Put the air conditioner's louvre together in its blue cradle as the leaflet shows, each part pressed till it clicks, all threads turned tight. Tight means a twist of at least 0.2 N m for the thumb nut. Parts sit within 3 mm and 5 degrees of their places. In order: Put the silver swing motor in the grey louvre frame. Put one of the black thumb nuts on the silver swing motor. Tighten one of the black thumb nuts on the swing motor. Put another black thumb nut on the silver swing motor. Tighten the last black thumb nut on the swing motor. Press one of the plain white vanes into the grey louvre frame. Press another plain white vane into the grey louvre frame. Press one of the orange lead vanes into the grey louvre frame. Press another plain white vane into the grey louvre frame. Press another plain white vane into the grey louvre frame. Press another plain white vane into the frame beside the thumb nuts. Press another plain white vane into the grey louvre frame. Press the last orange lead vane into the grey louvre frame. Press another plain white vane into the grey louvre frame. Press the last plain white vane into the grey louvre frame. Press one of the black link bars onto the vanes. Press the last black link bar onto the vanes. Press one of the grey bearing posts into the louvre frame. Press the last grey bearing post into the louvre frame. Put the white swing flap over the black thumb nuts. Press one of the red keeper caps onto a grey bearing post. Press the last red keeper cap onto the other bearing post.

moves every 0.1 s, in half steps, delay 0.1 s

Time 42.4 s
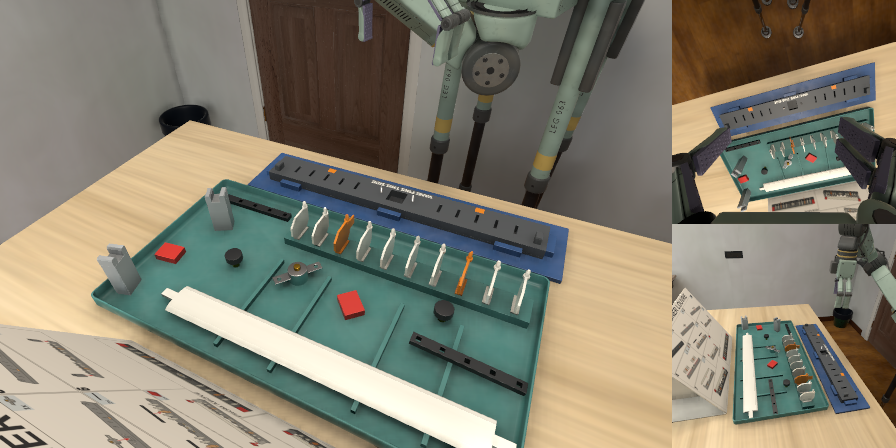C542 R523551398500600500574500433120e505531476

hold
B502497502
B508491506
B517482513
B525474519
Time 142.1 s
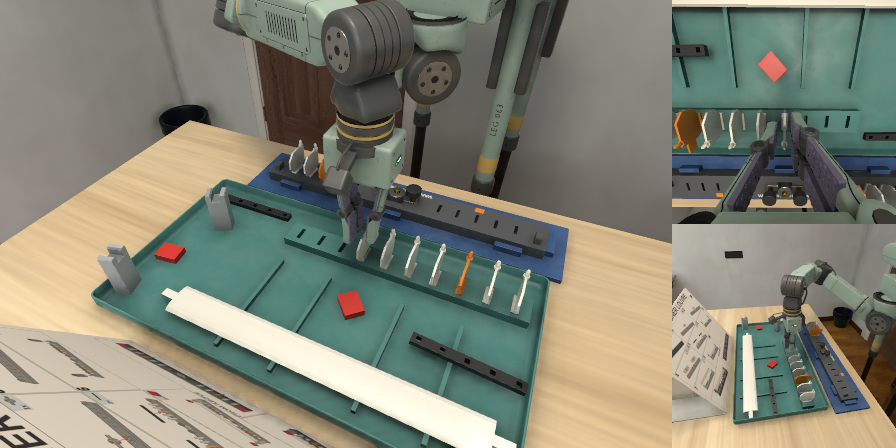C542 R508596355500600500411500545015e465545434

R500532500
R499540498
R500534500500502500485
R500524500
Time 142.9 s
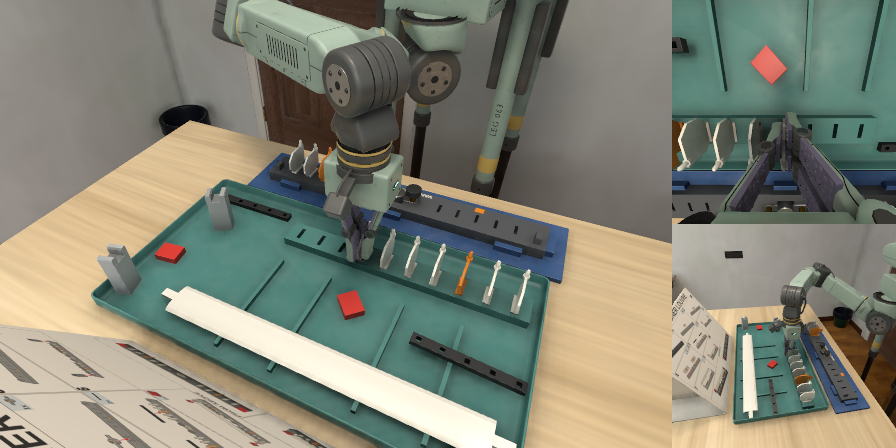C542 R508604355500600500411500546003e463549434

hold
hold
hold
R500484500
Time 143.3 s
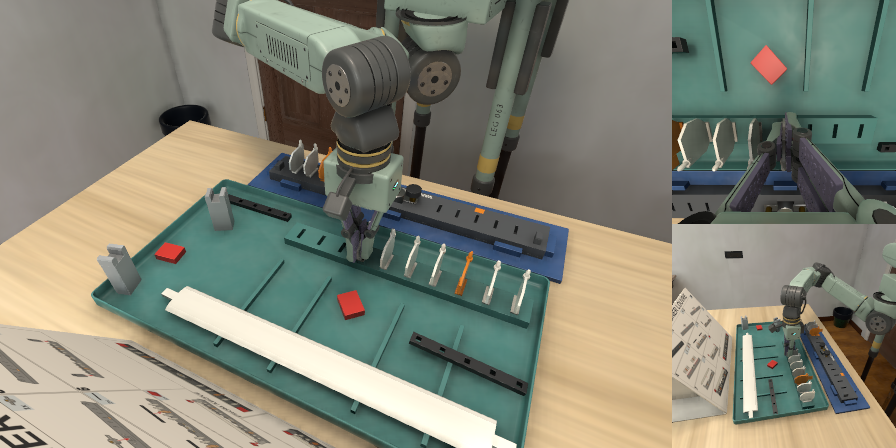C542 R508604355500600500411500546002e463549434

R499468503
R497460515
R493466533
R489474565
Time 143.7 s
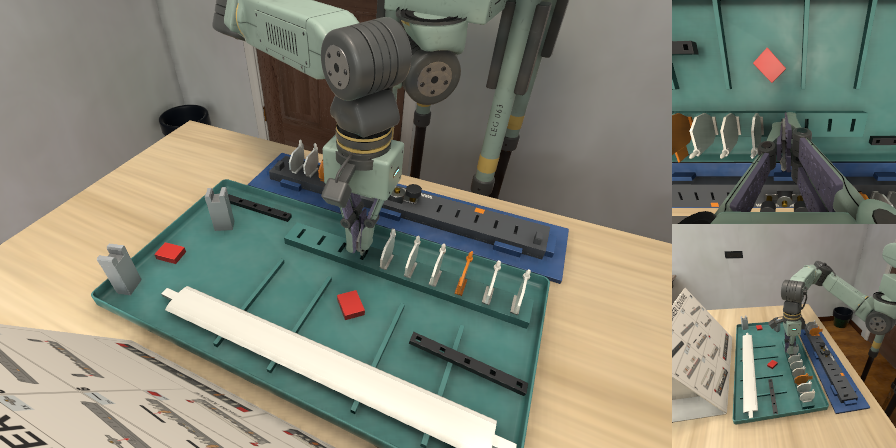C542 R508599356500600500411500546002e464546435

R484480593
R480486611
R477492621
R478498616e494528615
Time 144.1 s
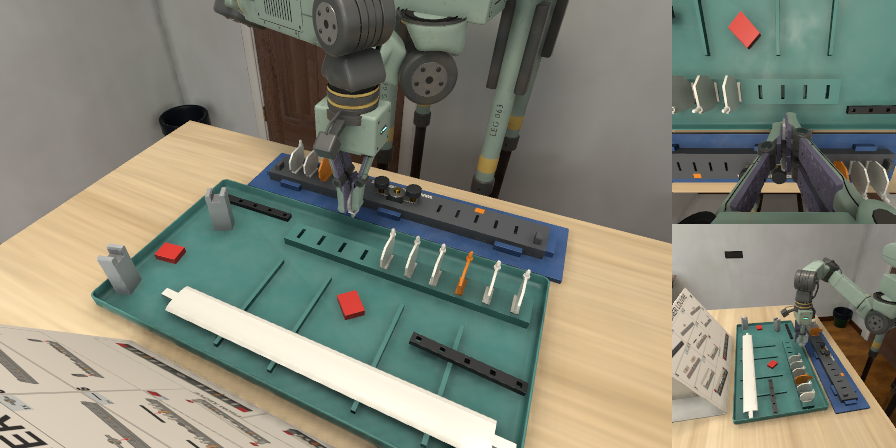C542 R504594374500600499411500546002e461546453

R481502608e500534606
R486508580
R492514548
R496516522
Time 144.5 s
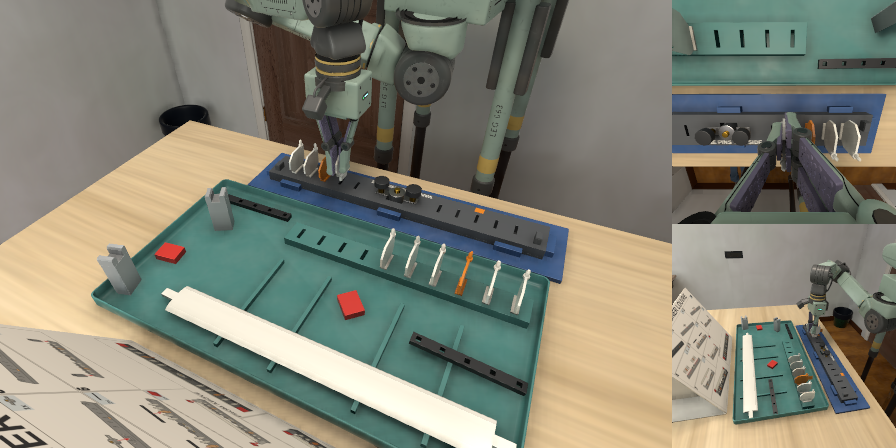C542 R500595397500600499411500546002e461553478

R499516507
R500510500
R499504498
hold
